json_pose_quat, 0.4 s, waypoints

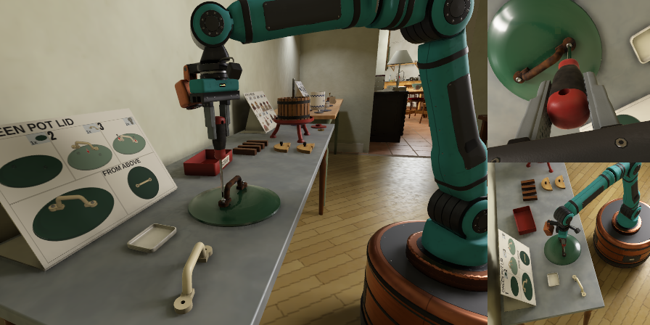R 807 -77 214, 0 0 -100, 86 51 0, 31. Camera 924 527 319, -27 -92 -28, -96 29 -5
{"arm": {"position": [0.807, -0.077, 0.214], "rotation": [0.001, -0.494, -0.870, -0.002], "gripper": 0.031}}

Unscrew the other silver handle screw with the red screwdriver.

{"arm": {"position": [0.809, -0.076, 0.214], "rotation": [0.000, -0.825, -0.565, 0.004], "gripper": 0.022}}
